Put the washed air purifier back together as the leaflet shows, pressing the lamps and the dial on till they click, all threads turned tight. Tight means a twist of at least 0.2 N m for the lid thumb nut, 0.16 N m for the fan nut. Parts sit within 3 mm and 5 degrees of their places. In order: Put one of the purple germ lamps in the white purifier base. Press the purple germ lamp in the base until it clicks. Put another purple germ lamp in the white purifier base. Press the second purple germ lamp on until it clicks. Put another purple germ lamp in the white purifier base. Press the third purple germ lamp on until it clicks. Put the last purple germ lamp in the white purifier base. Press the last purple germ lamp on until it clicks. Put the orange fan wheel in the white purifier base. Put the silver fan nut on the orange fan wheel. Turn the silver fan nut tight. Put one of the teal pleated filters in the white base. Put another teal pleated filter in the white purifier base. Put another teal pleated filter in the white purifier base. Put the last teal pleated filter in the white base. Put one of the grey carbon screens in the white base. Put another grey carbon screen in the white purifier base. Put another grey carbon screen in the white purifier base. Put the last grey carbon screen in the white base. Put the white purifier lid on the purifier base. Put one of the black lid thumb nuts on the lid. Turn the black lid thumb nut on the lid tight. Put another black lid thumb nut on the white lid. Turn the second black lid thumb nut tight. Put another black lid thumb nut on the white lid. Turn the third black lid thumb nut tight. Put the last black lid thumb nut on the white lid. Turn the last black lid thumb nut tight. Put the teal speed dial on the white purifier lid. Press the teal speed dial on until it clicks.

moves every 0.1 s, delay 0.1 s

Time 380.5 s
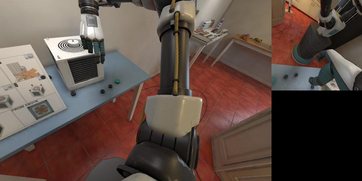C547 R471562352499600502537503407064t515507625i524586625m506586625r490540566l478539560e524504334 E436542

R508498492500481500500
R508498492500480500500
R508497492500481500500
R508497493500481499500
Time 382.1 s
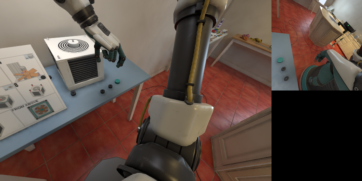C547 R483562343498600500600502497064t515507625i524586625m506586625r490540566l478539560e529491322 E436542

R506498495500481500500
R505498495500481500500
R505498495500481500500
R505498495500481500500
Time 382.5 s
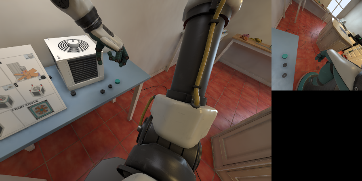C547 R485561341498600499597502526064t515507625i524586625m506586625r490540566l478539560e533489319 E436542

R506498494500481500500
R505498495500481500500
R505497495500481500500
R504497495501481500500
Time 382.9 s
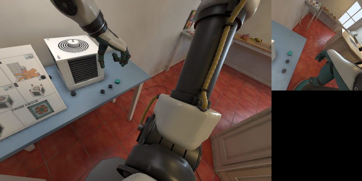C547 R487561340498600498585502553064t515507625i524586625m506586625r490540566l478539560e539488316 E436542

R504498496501481500500
R504498496500481500500
R504498496500481500500
R503498496500481500500
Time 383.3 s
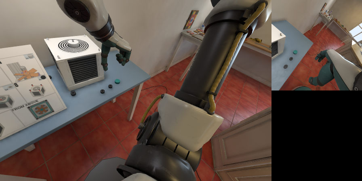C547 R489561338499600498566502575064t515507625i524586625m506586625r490540566l478539560e547489315 E436542

R502499497501482500500
R501499498501485500500
R501498498500490500500
R500498498500494499500
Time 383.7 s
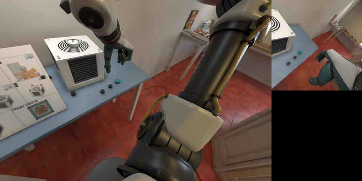C547 R489561338499600499546502589064t515507625i524586625m506586625r490540566l478539560e554493316 E436542

hold
hold
hold
hold
hold
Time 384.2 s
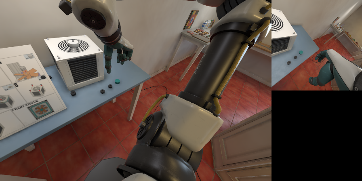C547 R489561338500600499543501590064t515507625i524586625m506586625r490540566l478539560e555494316 E436542

R500499499
hold
hold
hold
B501499503
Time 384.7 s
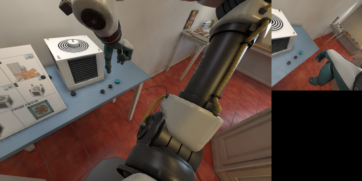C547 R489561338500600499543501590064t515507625i524586625m506586625r490540566l478539560e555494316 E436542

B503496512
B507491526
B511486540
B515482552
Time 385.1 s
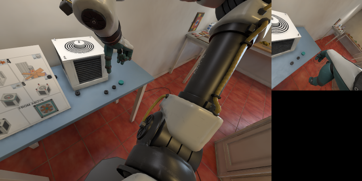C546 R489561338500600499543501590064t515507625i524586625m506586625r490540566l478539560e557495316 E436542

B517479561
R498498499500500500500 B519477568
B520476572
B520477571
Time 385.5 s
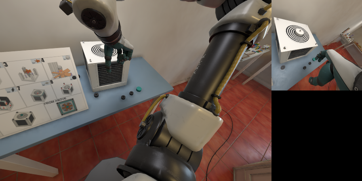C547 R489561338500600499543501590064t515507625i524586625m506586625r490540566l478539560e558495314 E436542

B519477569
B518479563
B516482555
B512486543
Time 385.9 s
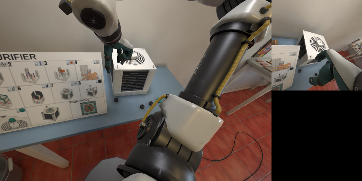C547 R489561338500600499543501590064t515507625i524586625m506586625r490540566l478539560e558494313 E436542

B508489530
B504494516
hold
hold
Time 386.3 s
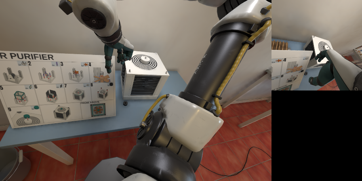C547 R490561337500600499543501590064t515507625i524586625m506586625r490540566l478539560e556494315 E436542

hold
hold
hold
R500492499t500511500i500489500m500489500
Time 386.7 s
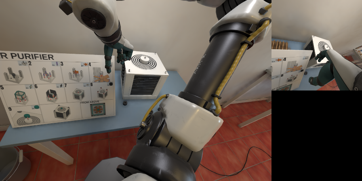C547 R489561338500600499543501590064t515507625i524586625m506586625r490540566l478539560e556494316 E436542

R501483499t500503500i500498500m500498500
R501470503500501500500t500511499i499495499m500495499r500500498l501500498
R502463511500503500500t499503500i500495500m500495500r499500500l501500500
R504469524500507500500t500503500i500495500m500496500r500500501
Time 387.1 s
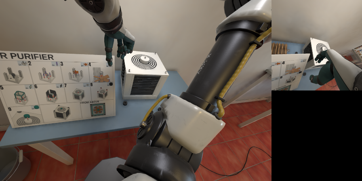C547 R490552340500600499544501590049t515516624i523580625m506580625r490540565l479539559e556492313 E436542

R505482537500510500500t500499500i500500501m500500501r500500501l500500501
R503500545501512500500t501510499i500497500m500497500r500500499l500500499
R498514547501513500500t500502500i500498500m500498500r500501500l501500500
R490524543501513499500t500507499i500494499m500495499r500500499l500500499
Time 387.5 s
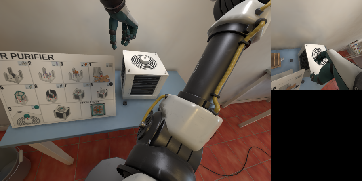C547 R491548356499600499557502582040t516521624i524576626m506576625r490540566l479539559e555495317 E436542

R484529537501513499500t499497500i500501500m501500500r500500501l500500501
R478533531501512500500i500501500m500501500
R475535527501511500500
R476538524501511500500
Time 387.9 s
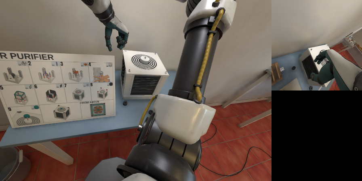C547 R484562372500600498572501570040t515520624i524575625m506575625r490540566l479539560e540497326 E436542

R479541522501512500500
R487545518501514501500
R497547513501515501500
R507548507501517500500
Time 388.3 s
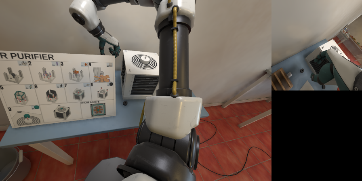C547 R476581382500600499584501554041t515519624i524575625m506575625r490540566l479539560e521501331 E436542

R512547502501518500500
R511545499501517500500
R507541498501515500500
R503529498500511500500
